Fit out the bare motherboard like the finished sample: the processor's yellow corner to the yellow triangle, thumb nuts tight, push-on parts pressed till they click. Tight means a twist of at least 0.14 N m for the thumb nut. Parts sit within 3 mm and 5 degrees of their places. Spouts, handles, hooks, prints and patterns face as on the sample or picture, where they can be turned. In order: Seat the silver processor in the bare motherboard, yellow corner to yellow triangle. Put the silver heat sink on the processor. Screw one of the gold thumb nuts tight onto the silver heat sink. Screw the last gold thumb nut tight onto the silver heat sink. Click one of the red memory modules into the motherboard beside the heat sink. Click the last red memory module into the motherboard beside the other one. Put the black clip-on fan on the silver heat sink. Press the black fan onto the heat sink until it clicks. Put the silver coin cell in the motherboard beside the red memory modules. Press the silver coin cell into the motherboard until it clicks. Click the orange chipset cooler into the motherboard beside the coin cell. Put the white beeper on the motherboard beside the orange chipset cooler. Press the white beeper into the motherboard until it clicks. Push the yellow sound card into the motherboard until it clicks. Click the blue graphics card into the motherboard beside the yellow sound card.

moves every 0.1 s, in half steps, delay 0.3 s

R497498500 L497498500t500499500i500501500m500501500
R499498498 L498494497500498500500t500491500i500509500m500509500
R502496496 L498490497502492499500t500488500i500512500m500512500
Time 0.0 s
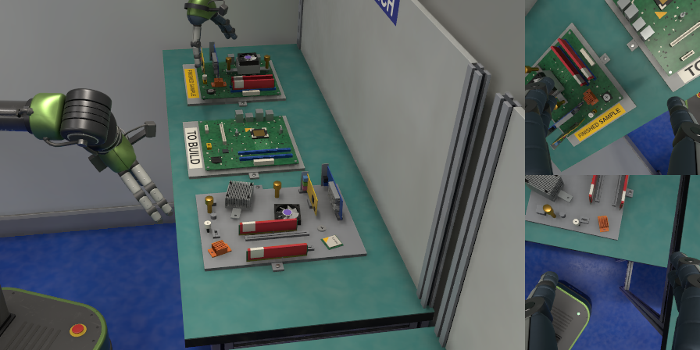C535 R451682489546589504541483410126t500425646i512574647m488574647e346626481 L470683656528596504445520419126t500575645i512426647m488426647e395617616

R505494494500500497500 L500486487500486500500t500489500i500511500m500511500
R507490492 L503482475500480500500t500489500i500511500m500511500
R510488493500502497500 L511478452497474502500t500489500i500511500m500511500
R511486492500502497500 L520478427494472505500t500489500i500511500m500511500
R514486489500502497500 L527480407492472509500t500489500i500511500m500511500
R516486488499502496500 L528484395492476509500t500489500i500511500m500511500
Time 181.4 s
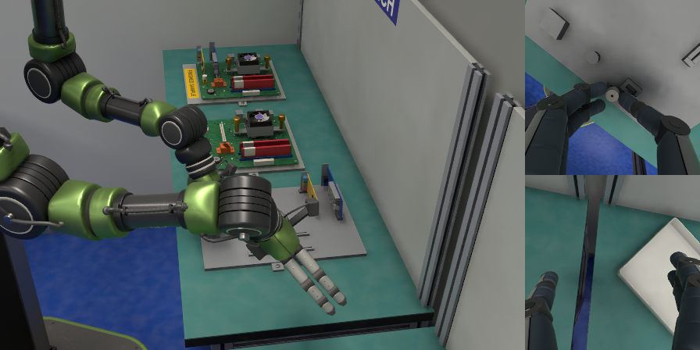C535 R526686439561579497528474407126t500425646i512574647m488574647e413649444 L474722515496599512568512428013t500516645i512485647m488485646e389659565

Lm500504500
Lm500504500
Lm500504500
L497496500t500498500i500502500m500501500
L498482501t500494498i500505498m500503498
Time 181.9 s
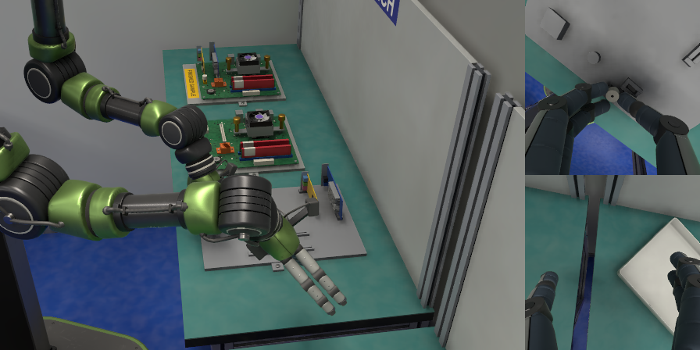C535 R526686439561579497528474407126t500425646i512574647m488574647e413649444 L474722515496599513568512428009t500514645i512487647m488491646e389659565

L498464507500498500500t500490496i500509497m500505497
L497450532502496499500t500490496m500506497
L495448562502494499500i500510496m500505498
L492454599504494499500i500511496
L489466624
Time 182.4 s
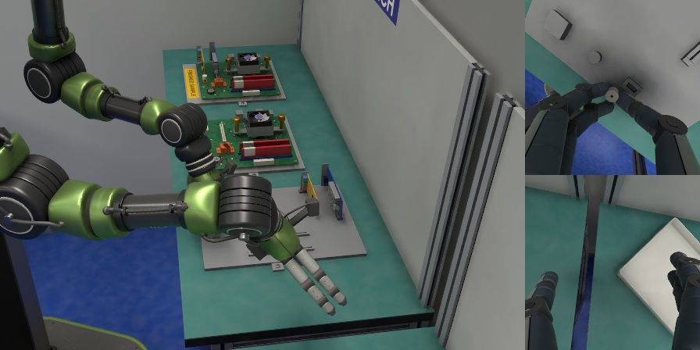C535 R526686439561579497528474407126t500425646i512574647m488574647e413649444 L474720516496599513568512428003t500512644i512487646m488496645e389659566

L488478640503496500500i500512495
L488488645503496500500
L487494648504496499500
L489496647504496499500
L487498648504496499500
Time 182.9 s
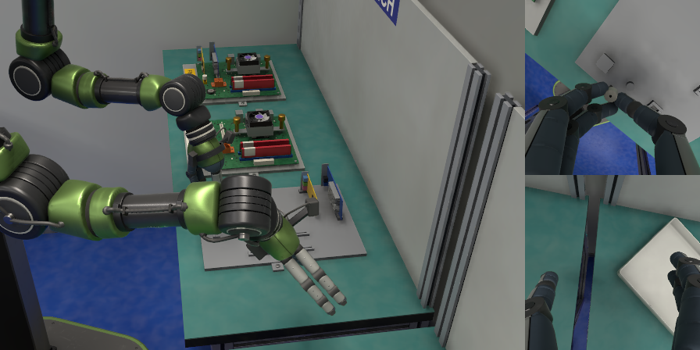C535 R526686439561579497528474407126t500425646i512574647m488574647e413649444 L473711534496599514571512430000t500511644i512487647m488500643e380658566

L487500648504496499500
L487504648
L489506647503496500500
L488510640503496500500
L490516626504496499500
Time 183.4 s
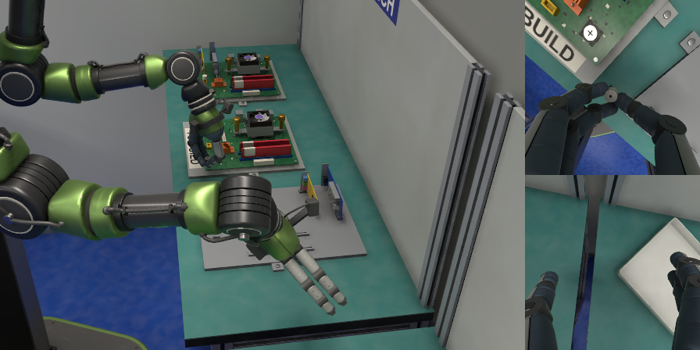C535 R526686439561579497528474407126t500425646i512574647m488574647e413649444 L471711561496599515573513433000t500511644i512487647m488500643e374657556

L491522597504496499500
L493524570
L495520539
hold
hold
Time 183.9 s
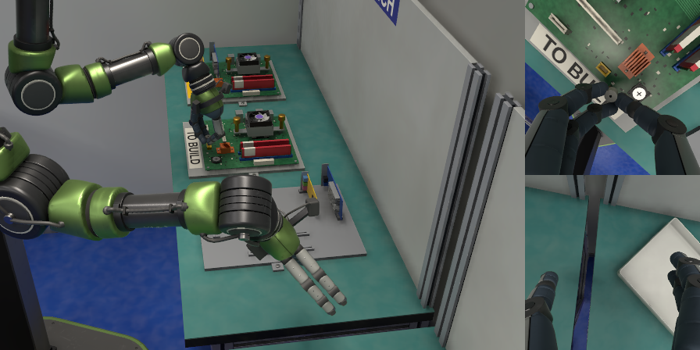C535 R526686439561579497528474407126t500425646i512574647m488574647e413649444 L469713590496599516575514435000t500511644i512487647m488500643e383658550

L498500501
hold
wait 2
L498504501498498501500
L500508500495498504500
L500510500
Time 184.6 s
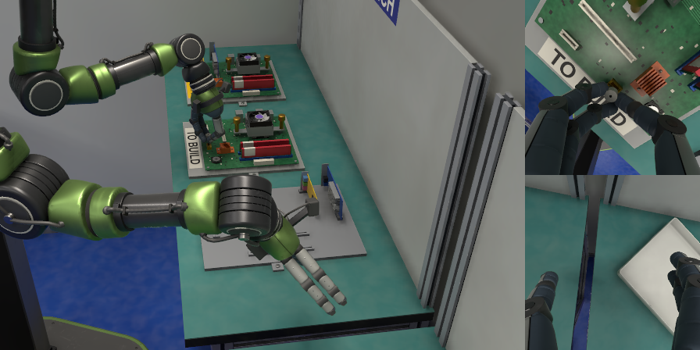C535 R526686439561579496528474407126t500425646i512574647m488574647e413649444 L469716595496598517575515436000t500511644i512487647m488500643e385659550

L500508500
L498506501
L498506501
L498508501
L497510500
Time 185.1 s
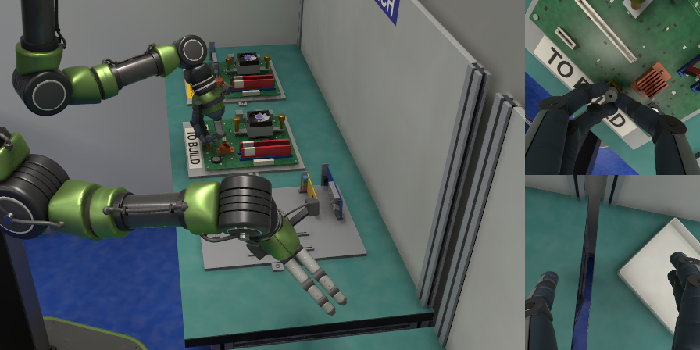C535 R526686439561579496528474407126t500425646i512574647m488574647e413649444 L469717595494599515576514436000t500511644i512487647m488500643e386659551

hold
L499504498
hold
Lt500494498i500513495
hold
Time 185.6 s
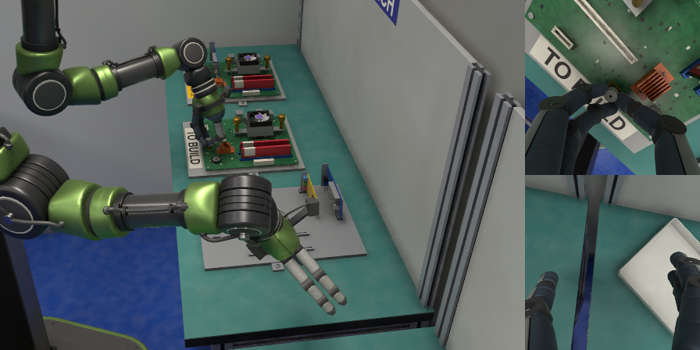C535 R526686439561579496528474407126t500425646i512574647m488574647e413649444 L469719595494599515576514436000t500511644i512487647m488500643e386659551

hold
hold
hold
L497500500
hold
hold
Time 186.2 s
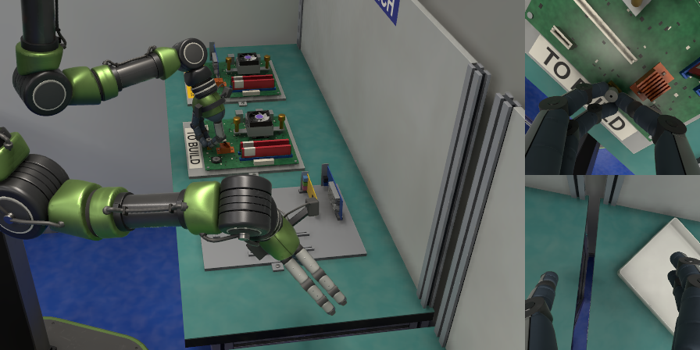C535 R526686439561579496528474407126t500425646i512574647m488574647e413649444 L469719595494599515576514436000t500511644i512487647m488500643e386659551

Lt500496499i500507498
Lt500499500i500501500m500500501
Lt500502500i500499500m500498500
Lt500503500i500497500m500497500
Lt500504500i500496500m500495500
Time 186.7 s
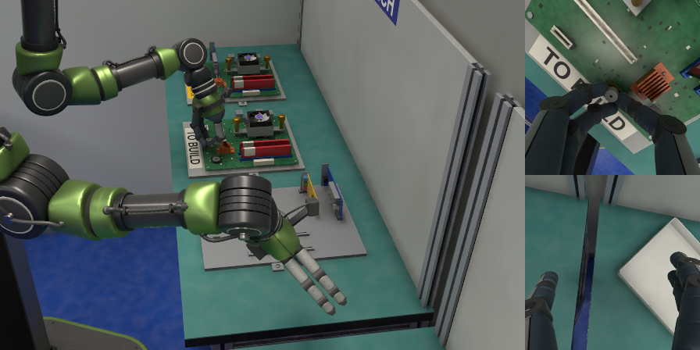C535 R526686439561579496528474407126t500425646i512574647m488574647e413649444 L469719595494599515576514436001t500511645i512487647m488500643e386659551

Li500497500m500496500
Lt500501500i500499500m500494501
Lt500501500m500491502
L499490498i500501500m500491503
L499482498t500501501m500492502
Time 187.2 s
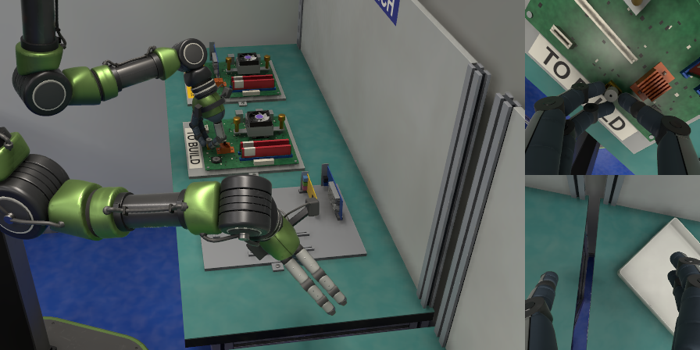C535 R526686439561579496528474407126t500425646i512574647m488574647e413649444 L469719595494599515575514436009t500516645i512483647m488496643e386659551

L499472498502498503500t500501501
L498468501504498505500
L496468505505498506500
L493472510
L487484520502500503500
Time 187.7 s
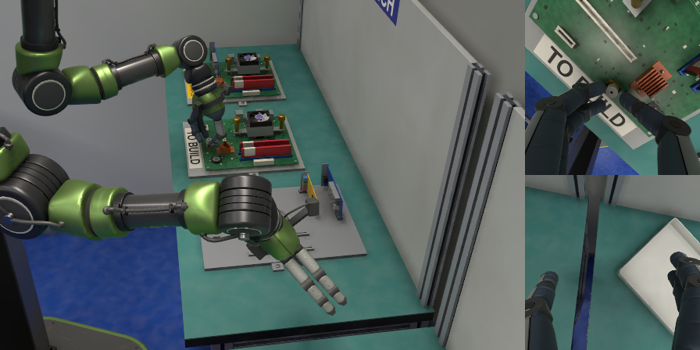C535 R526686439561579496528474407126t500425646i512574647m488574647e413649444 L469717595494599516576515436015t500517645i512484647m488485646e386659551

L484496522
L486508521
L491514512
hold
hold
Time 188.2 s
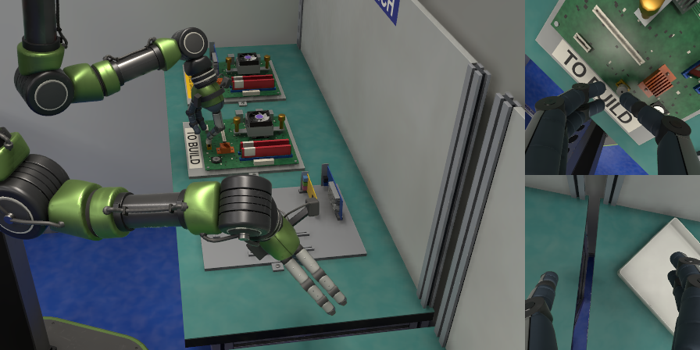C535 R526686439561579496528474407126t500425646i512574647m488574647e413649444 L467713598491598518575519437016t500517646i512484647m488484646e387659551

Lt500501500
hold
Lt500502500
Lt500502501
hold
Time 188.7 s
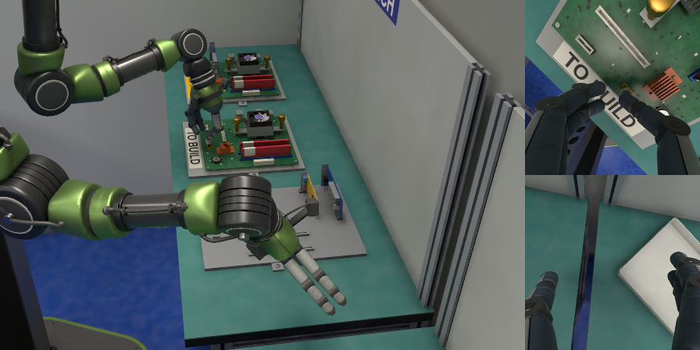C535 R526686439561579497528474407126t500425646i512574647m488574647e413649444 L467714599491598518575519437015t500516645i512484647m488484646e387659551

L497504500t500503501
L496508501503500500500
L496512501t500503501
L494516502
L494520502
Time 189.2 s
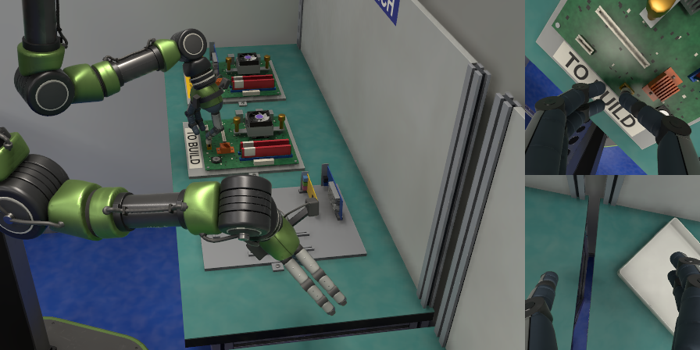C535 R526686439561579497528474407126t500425646i512574647m488574647e413649444 L467714599491598518575519437015t500516645i512484647m488484646e387659551

L494524502t500504502
L491528502
L490530503t500506503
L487534503t500507504
L485538504t500509504
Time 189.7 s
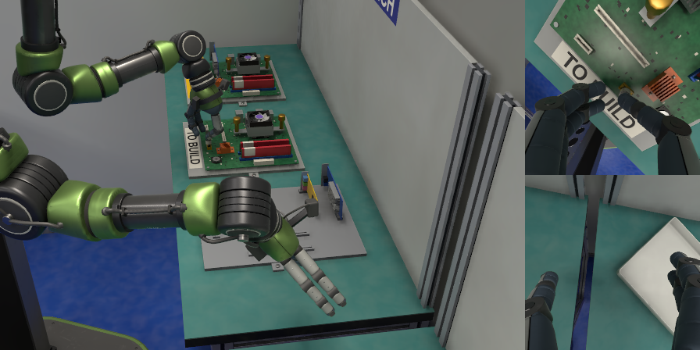C535 R525686439561579497528475407126t500425646i512574647m488574647e413649444 L467715598492598519576518437013t500514644i512484647m488484646e387659551

L484542502t500510505
L482546503t500511506
L480550503t500513506
L499502506498500501500t500514507
Lt500516507
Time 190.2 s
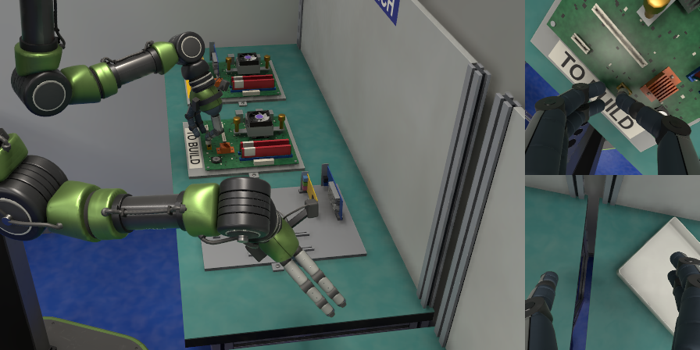C535 R525686438561579497528475407126t500425646i512574647m488574647e413649443 L467716598493598518576517437011t500512642i512484647m488484646e387659551

Lt500516507
Lt500516506
Lt500515505
R500500500
L501506502
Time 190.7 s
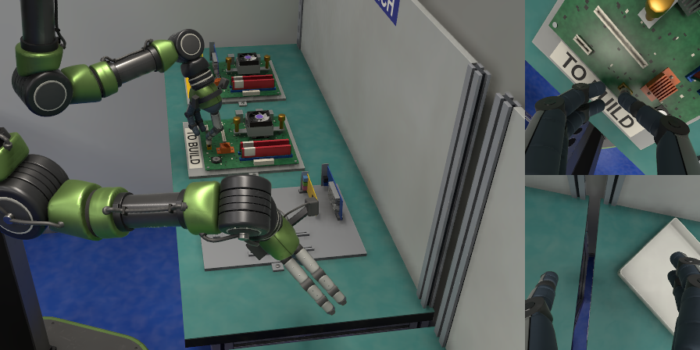C535 R525686440561579497528474408126t500425646i512574647m488574647e413649444 L467715599494598517576516437015t500516646i512484647m488484646e387659551

L501496502t500515503
L500490500
hold
Lt500499499
L497494500t500490497
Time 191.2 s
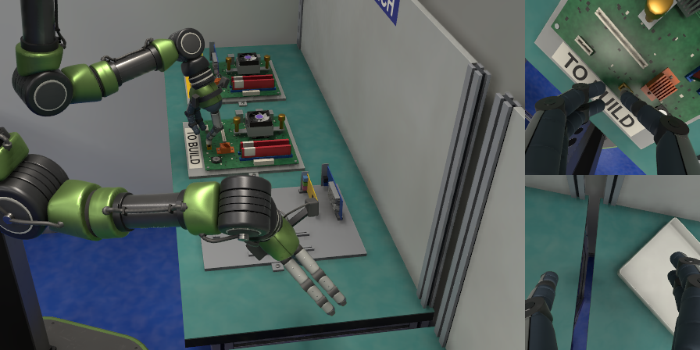C535 R526686439561579497528474407126t500425646i512574647m488574647e413649444 L467714599493598518576516437020t500521648i512484647m488484646e387659551

L497496500502500499500t500489496
Lt500492497
hold
hold
R497500500504502495500t500508500i500492500m500492500 L498496501
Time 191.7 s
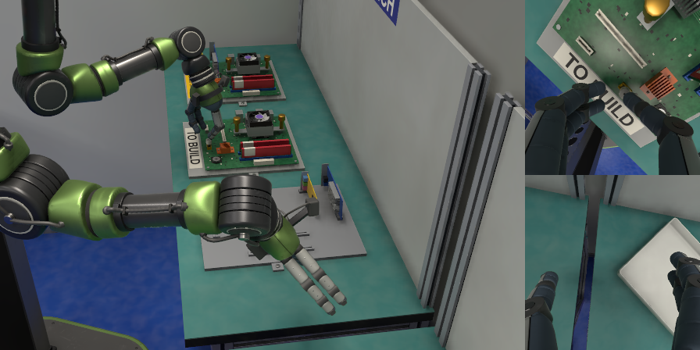C535 R526686439561579496528474407126t500425646i512574647m488574647e413649444 L467713599493598518576517437020t500521647i512484647m488484646e387659551

R497498500507506487500t500512500i500488500m500488500 L497492500
R494498499513510480500t500511500i500489500m500489500 L497488500
R493496500517514472500t500510499i500490499m500490499 L497484500
R493496500522520466500t500511500i500489500m500489500 L497482500
R492496503526524462500t500511500i500489500m500489500 L500482500
R492496503530528460500t500512500i500488500m500488500 L500480500
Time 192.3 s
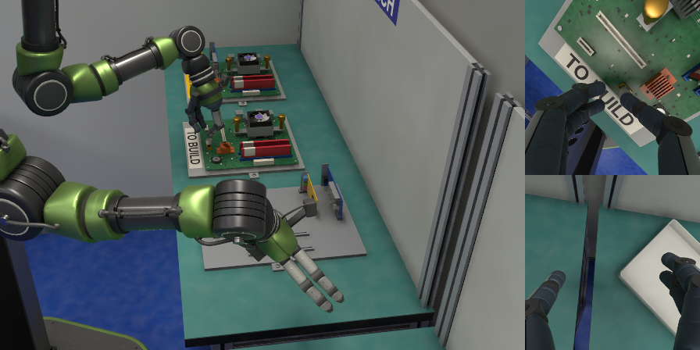C535 R526686439565576497524476406110t500436646i512562647m488562647e410650444 L467712599493598518576517437017t500518645i512484647m488484646e386659551

R492496506531530461500t500511500i500489500m500489500 L500478500
R490496507532532463500t500511500i500489500m500489500 L497474500
R489494508533534465500t500511500i500488500m500488500 L497472500
R488494511535536466500t500512500i500488500m500488500 L497468500
R487496515533538467500t500512500i500488500m500488500 L498466501
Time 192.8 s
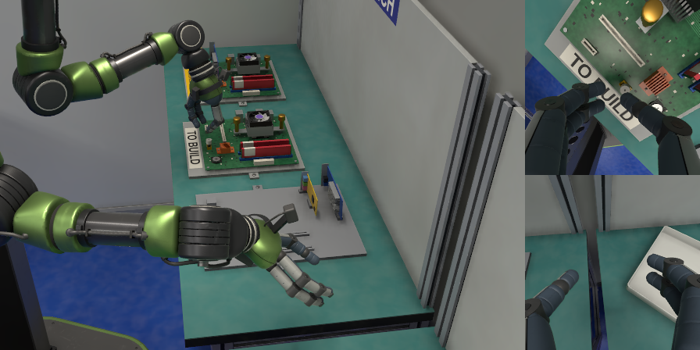C535 R525685440581559497504490401077t500452646i512546647m488546647e397656446 L467708599493598518576517437017t500518645i512484647m488484646e387659551

R485496517534540472500t500512500i500488500m500488500 L498464501
R483496518533542475500t500513500i500488500m500488500 L497462502
R483496521534544479500t500513500i500487500m500487500 L495460504500498500500
R481498525534546482500 L495458506
R479498529535546486500t500509497i500493498m500493498 L493460508500496500500
